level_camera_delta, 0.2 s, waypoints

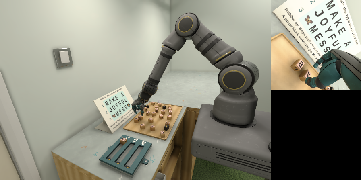R -7 400 762, 15 97 19, -79 0 61, 19, tips 13 17 104, 12 62 105, 6 36 62. Base. Camera 452, -2 31 95, 100 7 0

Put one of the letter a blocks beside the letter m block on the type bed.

R503520504500500500496t500504500i500497500m500500499 B500500501
